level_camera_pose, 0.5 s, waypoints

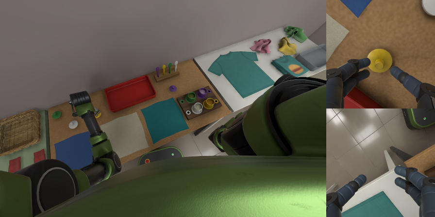R 587 632 287, 0 100 0, -100 0 7, 50, tips 0 -34 146, 12 33 147, -12 33 147. L -468 743 318, 0 100 0, -90 0 44, 35, tips 0 26 144, 12 -26 146, -12 -26 146. Base. Camera 795, 0 91 42, 100 0 0
R647658322500600500400500507050t500500500i500500500m500500500 L383686330500600500410500544035t500500500i500500500m500500500 B500500500

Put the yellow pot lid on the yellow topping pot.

L383691330500600500410500543036t500502501i500500501m500500501
